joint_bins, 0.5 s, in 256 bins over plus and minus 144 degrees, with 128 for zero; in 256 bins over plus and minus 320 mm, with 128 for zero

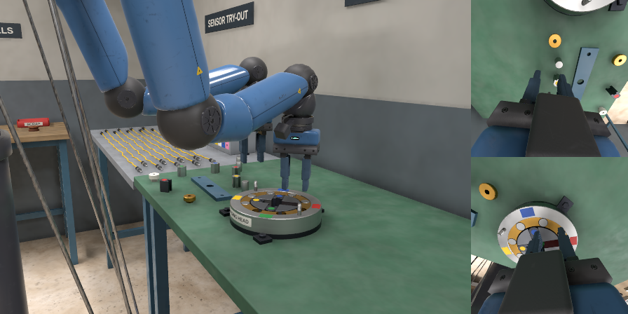R joints -17 10 95 0 -105 -22, 477 -93 934, 0 -1 -100, 64 -77 1, 34. L joints -14 13 94 1 -107 -93, 500 106 952, 0 -1 -100, -96 30 0, 36. Torso joints 799. Base. Camera -86 -719 1188, 53 82 -23, 84 -54 0

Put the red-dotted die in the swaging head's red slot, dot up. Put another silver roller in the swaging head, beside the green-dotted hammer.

113 137 115 128 132 143 92 142 130 121 128 133 135 97 128 128 128 128
